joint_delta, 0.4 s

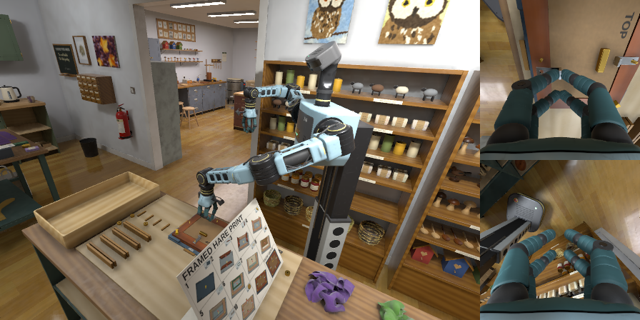R joints 47 105 -38 132 -76 90 -81, 323 -373 374, 0 0 -100, 38 -92 0, 12, tips 18 -14 131, 19 14 131, -19 14 131, -19 -14 131. L joints 69 10 -100 50 -99 66 100, 545 85 81, 0 0 -100, 56 83 0, 0, tips 19 8 131, 19 -8 131, -19 -6 130, -19 6 130. Torso joints 885. Base. Camera 466 950 787, -7 -90 -42, -100 6 4

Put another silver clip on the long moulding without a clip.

R500500500500500500500499i500500500m500500500r500500500 L498519495533493496527500t500492497i500511495m500510495r500490495
